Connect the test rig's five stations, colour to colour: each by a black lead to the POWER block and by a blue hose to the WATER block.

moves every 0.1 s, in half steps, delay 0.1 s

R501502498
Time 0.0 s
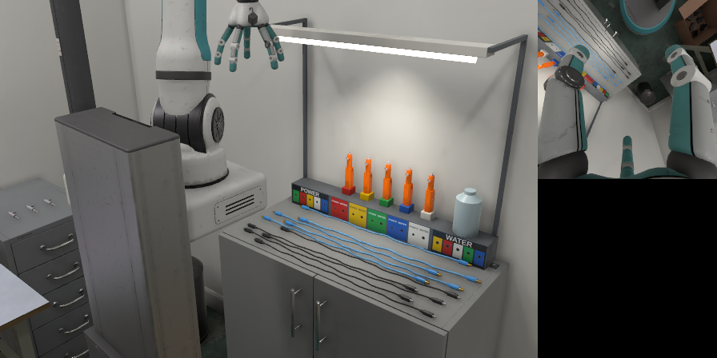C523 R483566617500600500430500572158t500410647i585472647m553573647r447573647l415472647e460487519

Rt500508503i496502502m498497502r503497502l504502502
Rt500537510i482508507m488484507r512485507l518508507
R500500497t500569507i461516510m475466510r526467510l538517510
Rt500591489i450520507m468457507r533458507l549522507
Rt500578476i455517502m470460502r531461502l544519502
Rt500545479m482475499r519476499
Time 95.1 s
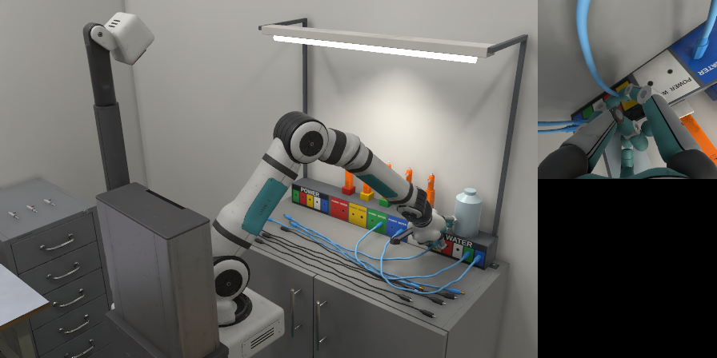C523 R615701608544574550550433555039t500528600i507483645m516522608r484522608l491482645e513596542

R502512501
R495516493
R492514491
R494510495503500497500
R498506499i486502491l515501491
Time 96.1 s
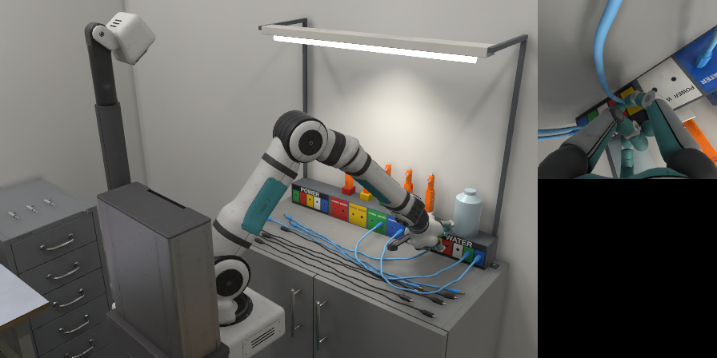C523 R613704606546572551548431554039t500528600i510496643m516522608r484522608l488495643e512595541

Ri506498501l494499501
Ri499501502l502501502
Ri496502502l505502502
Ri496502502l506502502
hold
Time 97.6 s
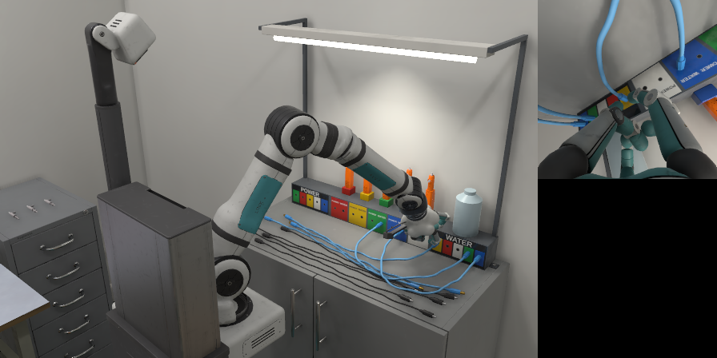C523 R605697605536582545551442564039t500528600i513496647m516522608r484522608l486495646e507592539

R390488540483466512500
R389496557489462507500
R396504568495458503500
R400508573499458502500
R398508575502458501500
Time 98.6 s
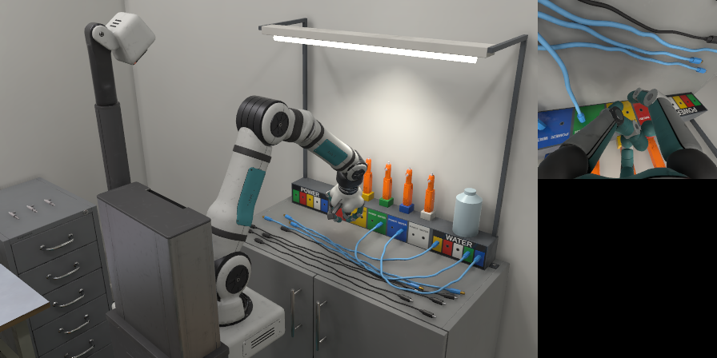C523 R548697641497589545493455589039t500528600i513496647m516522608r484522608l486495646e492587548

R401508575502460501500
R403506573502460501500
R405506570500460500500
R417506561500466500500
R430506552502472501500
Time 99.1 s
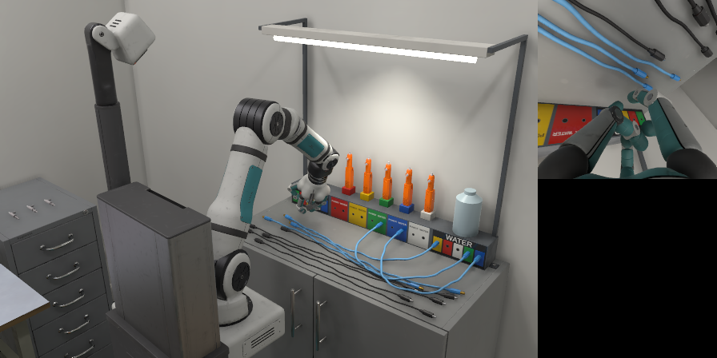C523 R518699663480589540459455579039t500528600i513496647m516522608r484522608l486495646e488592561

R450504537502480501500
R466502524502486501500
R483500512
R496500502500498500500
hold
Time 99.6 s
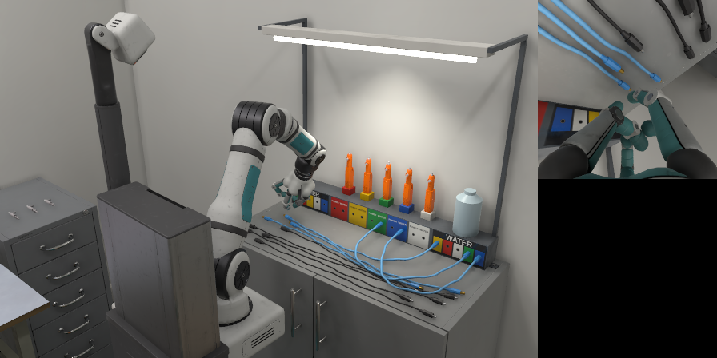C523 R510699669475589537450455574039t500528600i513496647m516522608r484522608l486495646e487595565

hold
R500524500502494501500
R499548504502490501500
R501554506500490500500
R500546503500494500500
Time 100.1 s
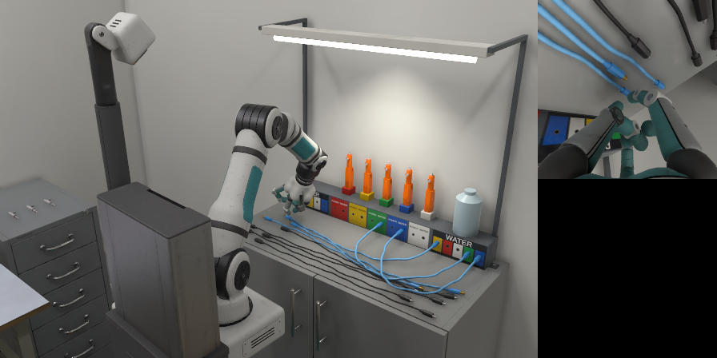C523 R510706670472589536446454571039t500528600i513496647m516522608r484522608l486495646e488597568

R500536500500496500500
R501526498
R501514498
Ri501497501l499499501
Ri502494501l498497503
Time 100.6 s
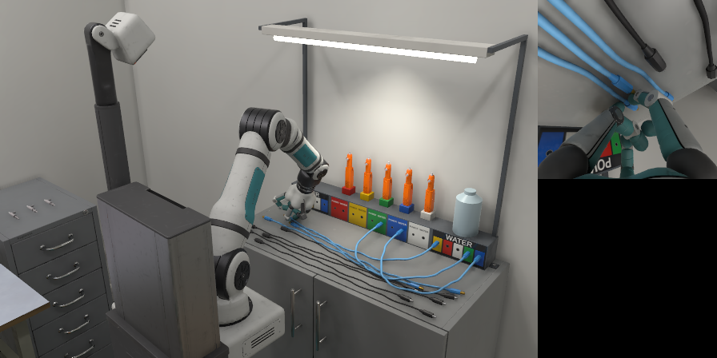C523 R510712671472589536444454570039t500528600i513498646m516522608r484522608l488497645e491601572

Ri502492502l497495504
Ri489498497l510500498
Ri477504484l522505484
Ri479504485
Ri484502488l517502487
Ri485499490l516499489
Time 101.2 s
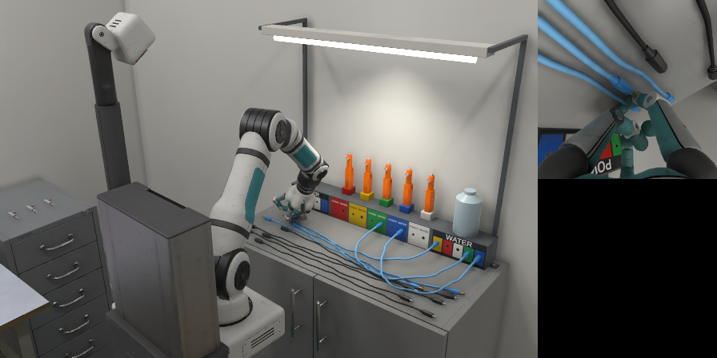C523 R510713671472589535444455570039t500528600i509500643m516522608r484522608l492501644e491601572

hold
Rl516499490
Ri486499491
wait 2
Ri492500498l507500498
Ri479504483l521503484
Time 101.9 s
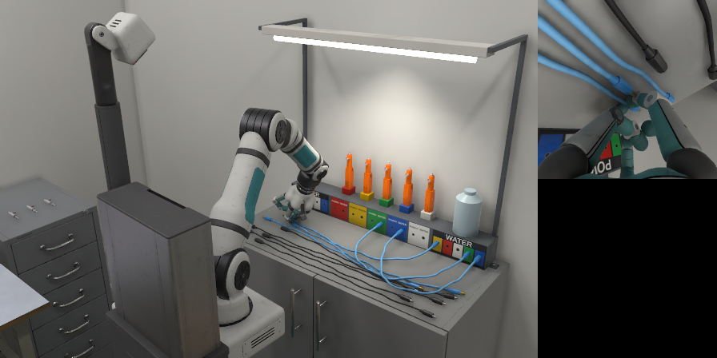C523 R510713671472589536444455570039t500528600i509499643m516522608r484522608l492500643e491601572

hold
hold
Ri480502484l520501485
hold
hold
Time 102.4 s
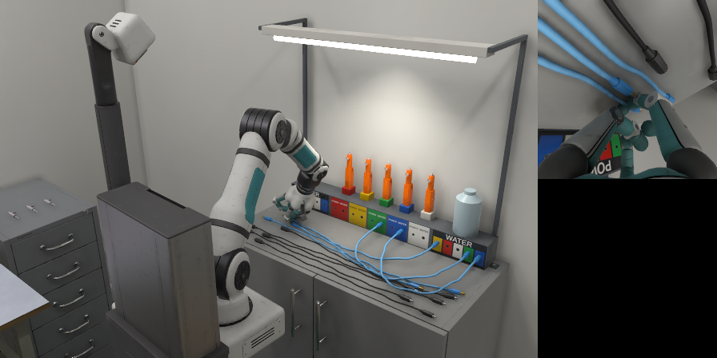C523 R510713671472589535445455570039t500528600i509501642m516522608r484522608l493502643e491601572

hold
hold
R500480497500502500500
R503460497500504500500
R509456492500516500500
R516460487500530500500
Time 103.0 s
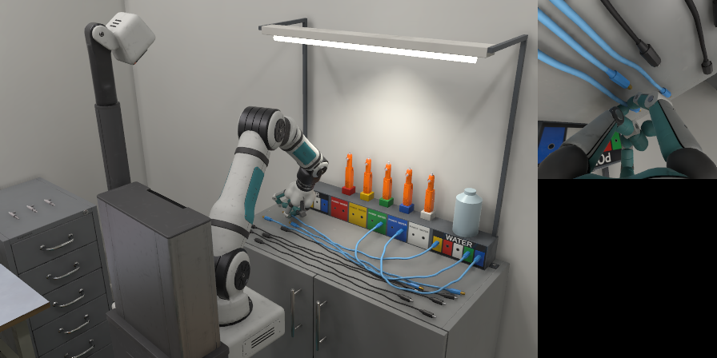C523 R510708670472589536446455571039t500528600i509501642m516522608r484522608l493502643e490599570

R519466482500538500500
R526470480500542500500
R533480475500544500500
R538488469500546500500
R542496464500544500500
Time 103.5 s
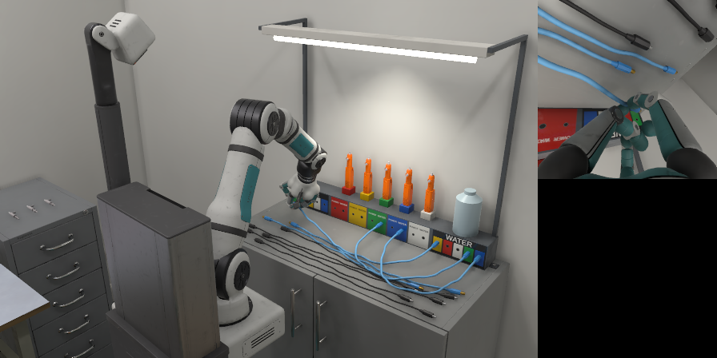C523 R517699666486589543474454585039t500528600i509501642m516522608r484522608l493502643e486592561

R544498461498544499500
R545502460498544499500
R548502459500544500500
R548502459500544500500
R545502460498544499500
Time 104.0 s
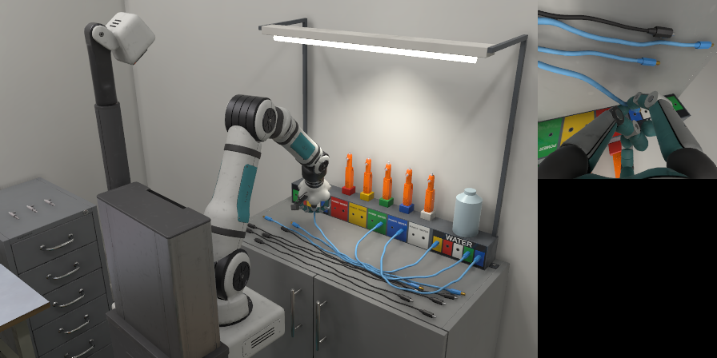C523 R530699656506589545512455588039t500528600i509501642m516522608r484522608l493502643e484588554

R547502461498544499500
R549502462500544500500
R550508466500544500500
R555512473500540497500
R558520488498530499500
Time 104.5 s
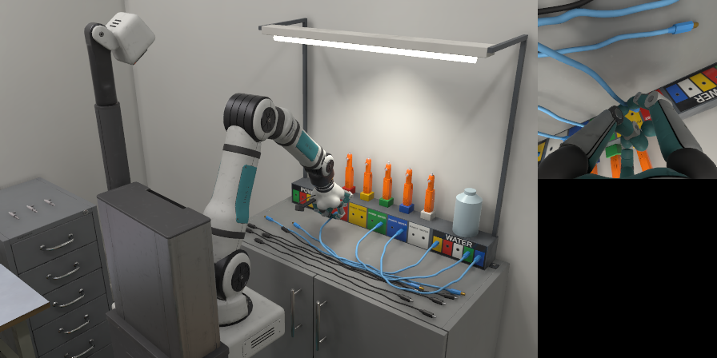C523 R544699645523589539547455576039t500528600i509501642m516522608r484522608l493502643e484586550

R556526504500518500500
R545526508500510500500
R532518505500506500500
R516508503
R504504501
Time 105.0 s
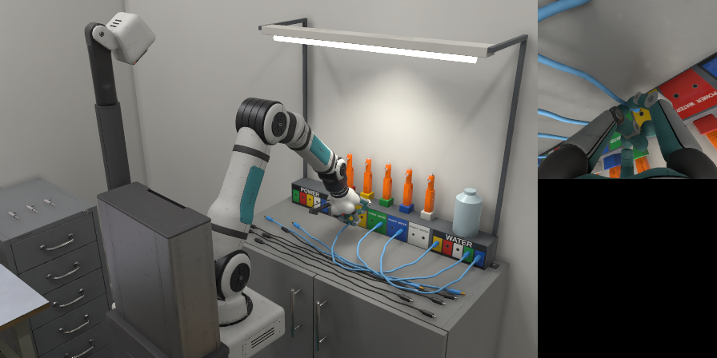C523 R558705645530589534559455567039t500528600i509501642m516522608r484522608l493502643e491591556

R500500500501500498500
hold
hold
R506500502504500495500
R509498508508500493500
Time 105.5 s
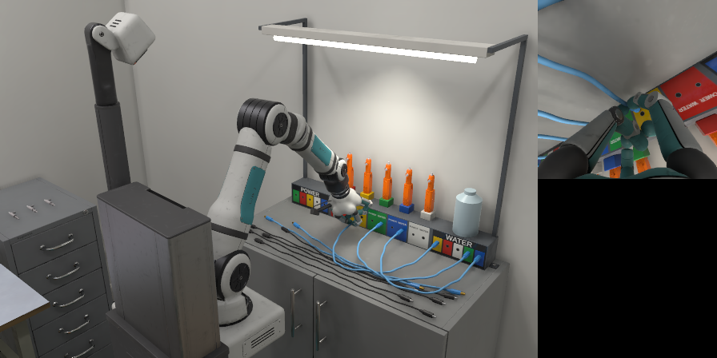C523 R558705645530589534559455567039t500528600i509501642m516522608r484522608l493502643e491591557

R508500506
R506502505
R506502505
R505500504
R505498504
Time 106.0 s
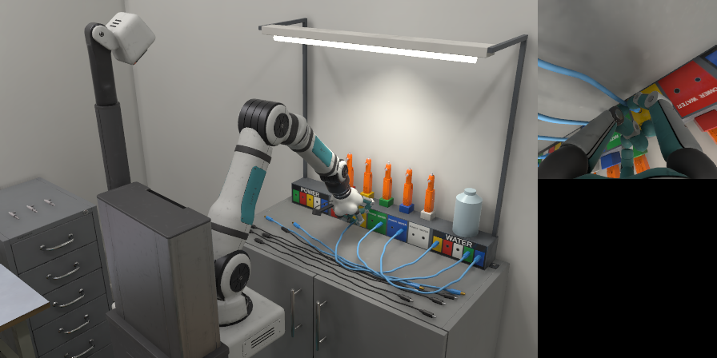C523 R561705648533587537558451565039t500528600i509501642m516522608r484522608l493502643e492592557

R505498504
hold
hold
R505498504504500495500
R507498508508500493500
